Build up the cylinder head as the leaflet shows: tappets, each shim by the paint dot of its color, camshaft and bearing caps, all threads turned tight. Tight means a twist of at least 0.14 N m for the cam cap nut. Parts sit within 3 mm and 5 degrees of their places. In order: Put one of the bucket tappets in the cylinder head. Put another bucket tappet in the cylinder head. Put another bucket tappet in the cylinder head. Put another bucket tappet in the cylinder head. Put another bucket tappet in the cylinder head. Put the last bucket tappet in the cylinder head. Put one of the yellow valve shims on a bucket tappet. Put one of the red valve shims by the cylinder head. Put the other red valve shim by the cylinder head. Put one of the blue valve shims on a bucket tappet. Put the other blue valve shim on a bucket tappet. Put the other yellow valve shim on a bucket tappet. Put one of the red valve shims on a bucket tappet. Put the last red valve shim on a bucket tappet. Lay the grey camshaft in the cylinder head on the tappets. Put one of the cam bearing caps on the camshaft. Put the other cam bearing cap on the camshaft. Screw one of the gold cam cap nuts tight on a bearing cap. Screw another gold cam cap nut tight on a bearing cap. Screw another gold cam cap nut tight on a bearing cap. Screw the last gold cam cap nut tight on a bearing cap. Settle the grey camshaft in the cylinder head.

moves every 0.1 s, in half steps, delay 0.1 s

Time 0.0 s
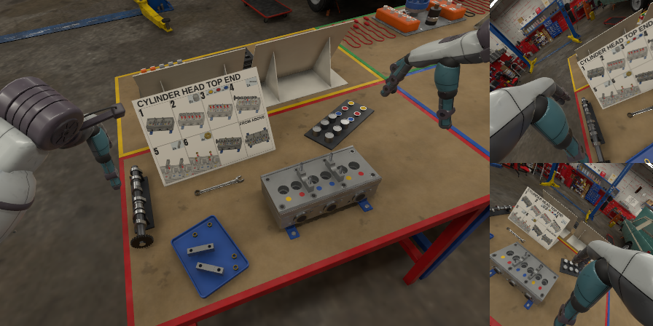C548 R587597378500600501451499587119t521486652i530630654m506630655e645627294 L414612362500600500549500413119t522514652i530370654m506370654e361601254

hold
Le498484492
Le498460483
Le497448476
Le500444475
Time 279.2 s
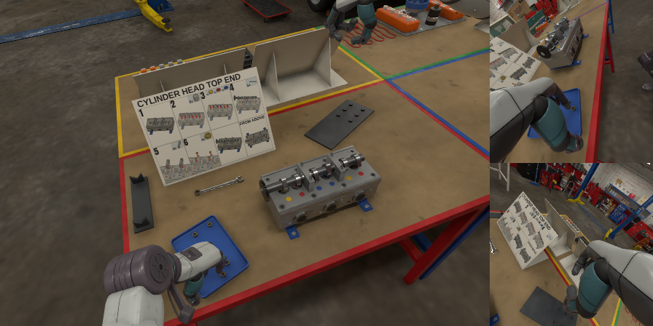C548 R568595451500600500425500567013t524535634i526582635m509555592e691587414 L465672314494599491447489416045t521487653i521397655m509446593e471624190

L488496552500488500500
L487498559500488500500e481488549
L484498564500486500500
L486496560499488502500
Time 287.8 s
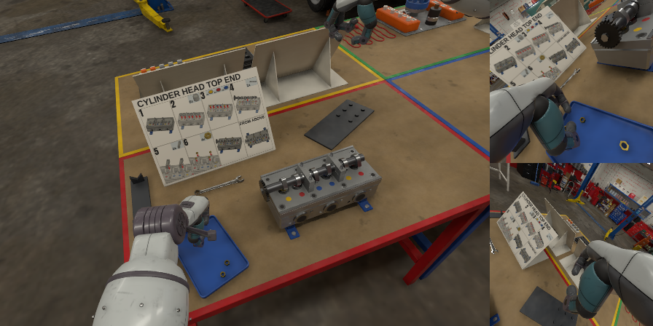C548 R568595451500600500425500567013t524535634i526582635m509555592e691587414 L458677352500600499494499400011t524464633i526420635m508446593e463624213

L500512500503498499500
L499512502
L499514502500498500500
L501514503500496500500
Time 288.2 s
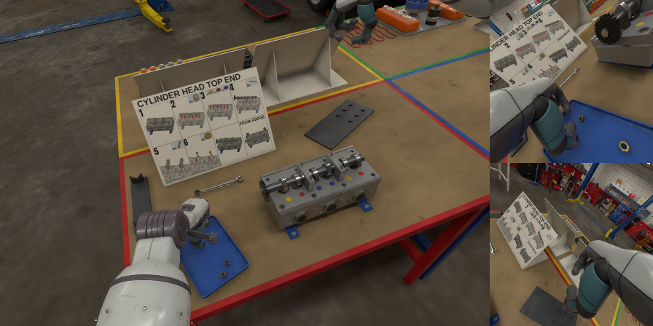C548 R568595451500600500425500567013t524535634i526582635m509555592e691587414 L458680352500600500495500400011t524464633i526420635m509446593e463625212

hold
hold
hold
L503502499500494500500
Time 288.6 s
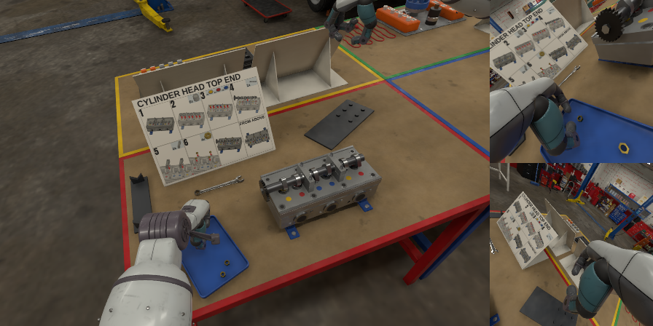C548 R568595451500600500425500567013t524535634i526582635m509555592e691587414 L458681352501600500497500400011t524464633i526420635m509446593e463625213

L505504498500482500500
L508506498500472500500e502492488
L510506499502468501500
L511506497500468500500
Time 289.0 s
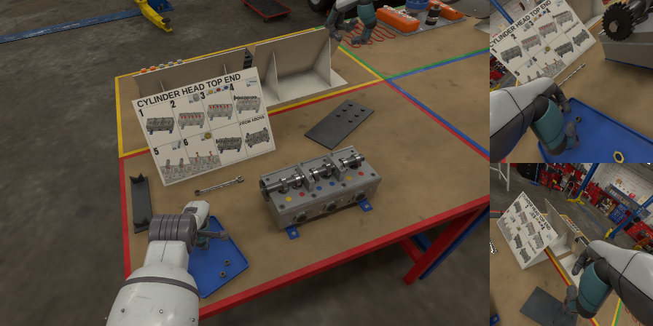C548 R568596451500600500425500567013t524535634i526582635m509555592e691587414 L459682352501600501512501401011t524464633i526420635m509446593e463624211

L508508498499470502500
L505510498499470502500
L505512498500468500500
L503510499500468500500
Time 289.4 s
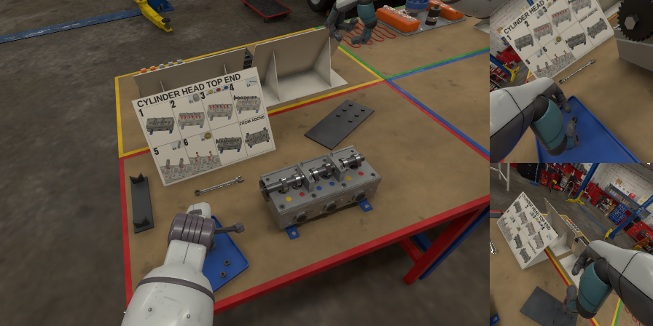C548 R568595451500600500425500567013t524535634i526582635m509555592e691587414 L461684351500600501538501408011t524464633i526420635m509446593e464625211

L502508501499480502500
L500508500
L502508501
L500506500500500500500
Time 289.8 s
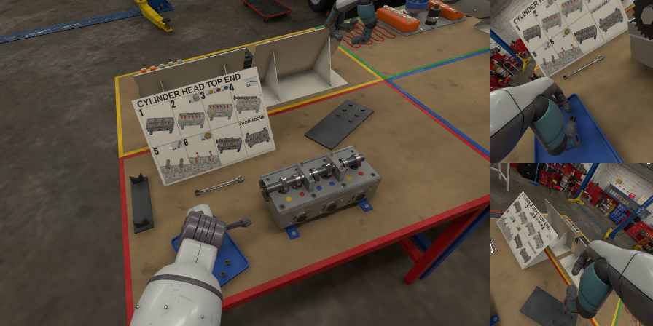C548 R568595451500600500425500567013t524535634i526582635m509555592e691587414 L461686351500600501547501412011t524464633i526420635m509446593e463625212

L500506500
L500506500
L500500500
hold
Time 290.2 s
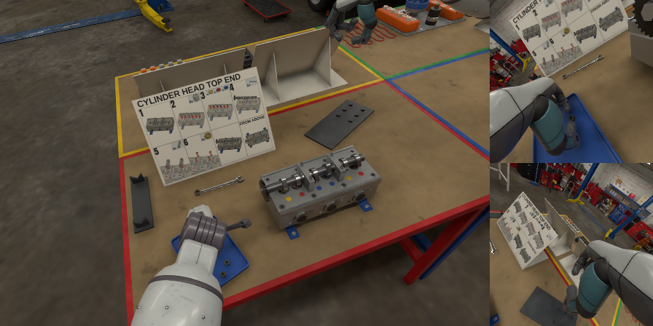C548 R568595451500600500425500567013t524535634i526582635m509555592e691587414 L461686351500600501547501412011t524464633i526420635m509446593e463626212

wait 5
L500502500i499500500
hold
hold
Lt500499500i500501500
Lt500495500i501505500
hold
Li501505500
Lt500498500i500504500
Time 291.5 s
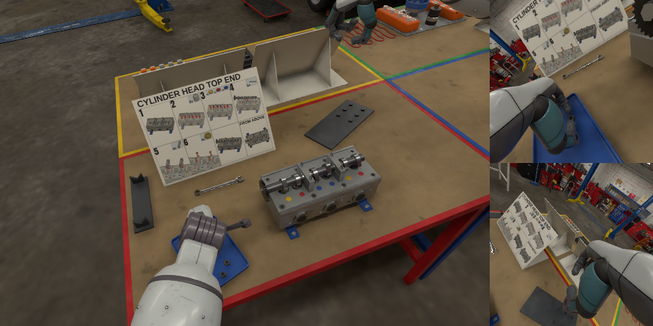C548 R568595451500600500425500567013t524535634i526582635m509555592e691587414 L461686351500600501547501412006t524461633i527424635m509446593e463626212

Lt500498500i500504500
Lt500497500i500504500
Lt500497500i501504501
Lt500501500i500499500
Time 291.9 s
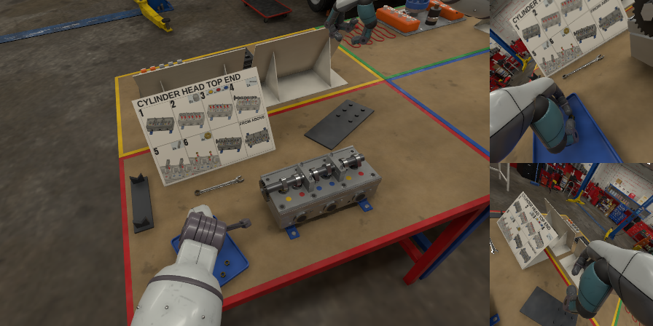C548 R568595451500600500425500567013t524535634i526582635m509555592e691587414 L461686351500600501547501412001t524458633i527428635m509446593e463626212

Lt500499499i500501499m500500498
L500500500t500497498i500502498m500501496
L504486502i500503499
L507468504m500500496
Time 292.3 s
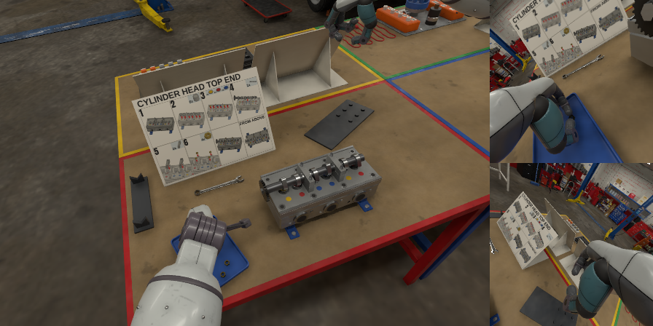C548 R568595451500600500425500567013t524535634i526582635m509555592e691587414 L461686351500600501547501412000t524458633i527429635m509446592e463626212

L518452512t501497499i501503499m500500496
L532442520t501496499m500500496
L547434530m500500496
L553430536500502500500i500504499m500500496e493472546
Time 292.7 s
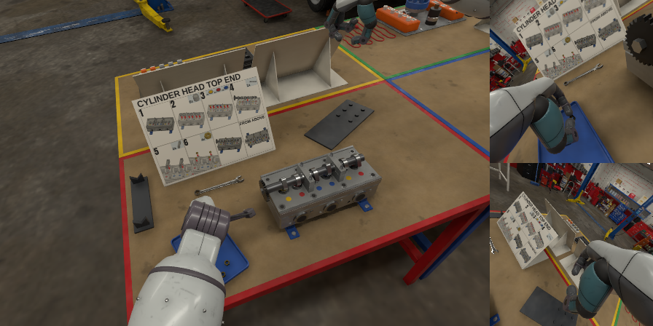C548 R568595451500600500425500567013t524535634i526582635m509555592e691587414 L465677354500600501547501412000t524457633i528430635m509446586e463624215

L559432539498516499500m500500496e494468549
L557432538498528499500m500500496e495472543
L557436538500534500500e496480541
L557436538500536500500i501504498m500499498e497478544
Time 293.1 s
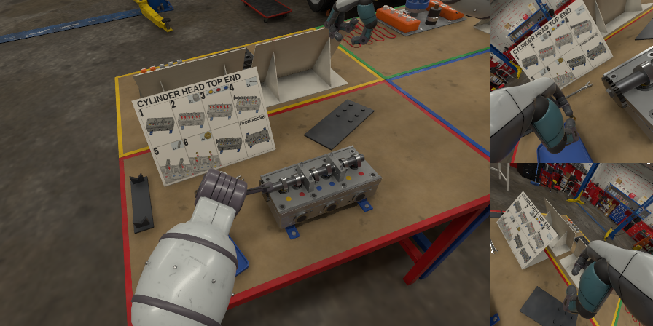C548 R568596451500600500425500567013t524535634i526582635m509555592e691587414 L477662362500600500537500407000t524457633i527430636m509446581e461618225

L560440537501536498500e497478548
L564442537501536498500m500498499e500480550
L569446537500536500500e501478553
L570450535498534499500e502478556
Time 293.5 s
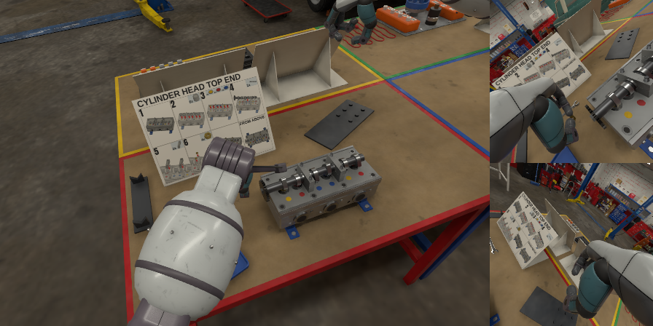C548 R568595451500600500425500567013t524535634i526582635m509555592e691587414 L491648370500600500510501401000t524457633i527430636m509445579e461613235

L571458533499532497500e504482556
L567466532501530498500
L557478524501526498500
L551484519499522497500
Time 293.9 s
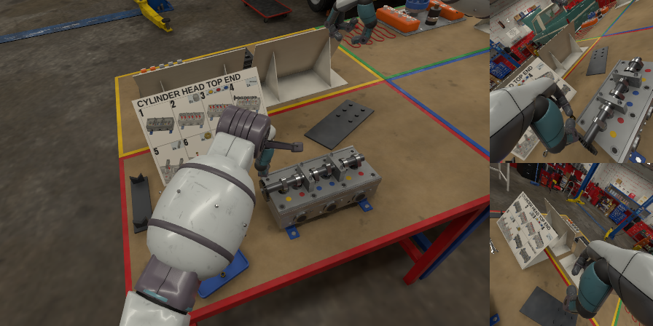C548 R568595451500600500425500567013t524535634i526582635m509555592e691587414 L506639378500600500485500401000t524457633i527430636m509444579e462609247

L555486520500524500500
L565488526500526500500e507492549
L578492528500528500500e512488559
L584496529500526500500e512494561
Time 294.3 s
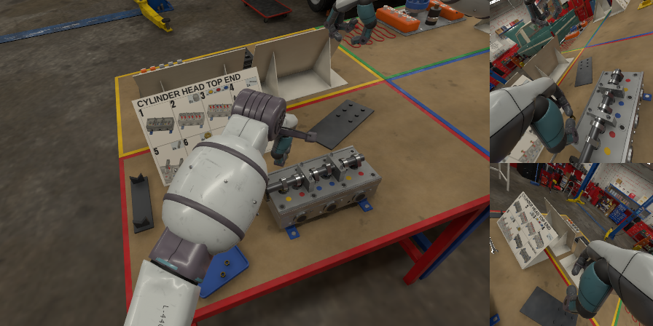C548 R568595451500600500425500567013t524535634i526582635m509555592e691587414 L521636383500600500465500406000t524457633i527430636m509444579e464607261

L579502527501516498500e514494555
L568506521e512496545
L558512515e511496538
L553516515
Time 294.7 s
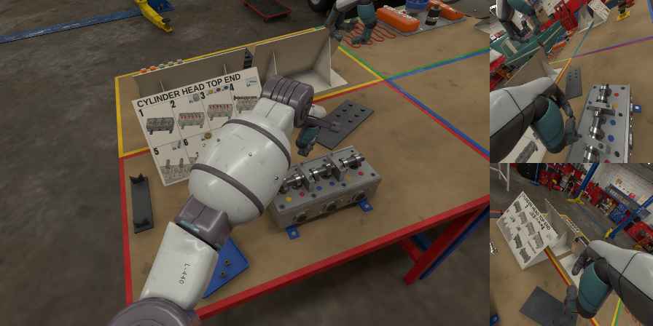C548 R568596451500600500425500567013t524535634i526582635m509555592e691587414 L537636389500600500455500411000t524457633i527430636m509444579e466606272

L553520515
L553528515
L539532512500500500500
L522532505
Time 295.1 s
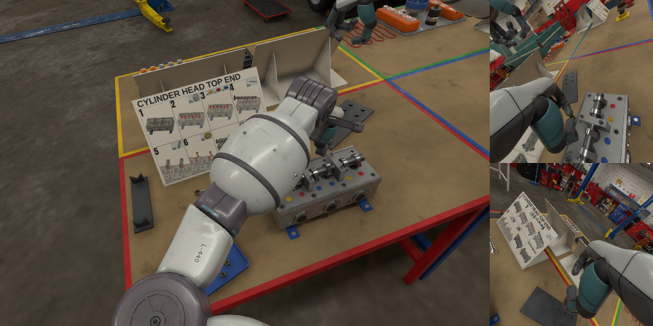C548 R568595451500600500425500567013t524535634i526582635m509555592e691587414 L548641392500600500456500410000t524457633i527430636m509444579e468606278

L509520500
hold
hold
hold
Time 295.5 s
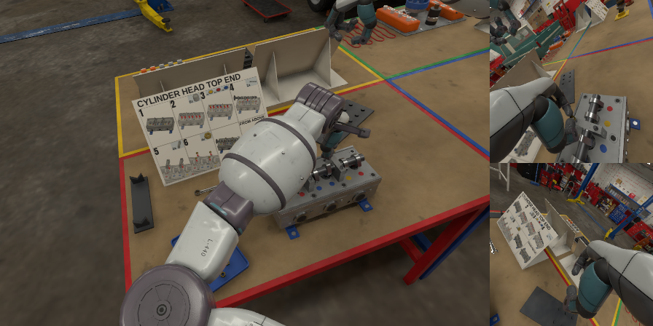C548 R568595451500600500425500567013t524535634i526582635m509555592e691587414 L551645392500600500455500410000t524457633i527430636m509444579e469608280

hold
L499502502
L498504504
L499506502e502496501
